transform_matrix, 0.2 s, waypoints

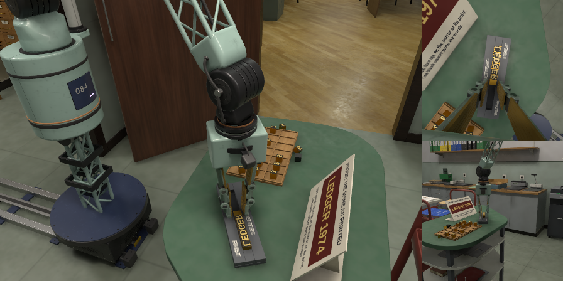R 867 -317 46, 0 0 -100, -86 -50 0, 30. Camera 1049 -858 647, -33 75 -57, 93 37 -6
matrix: 0.504 -0.864 -0.004 0.867 -0.864 -0.504 0.001 -0.317 -0.003 0.003 -1.000 0.046; gripper: 0.030

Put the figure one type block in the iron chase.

matrix: 0.504 -0.863 -0.003 0.867 -0.863 -0.504 0.001 -0.317 -0.003 0.002 -1.000 0.049
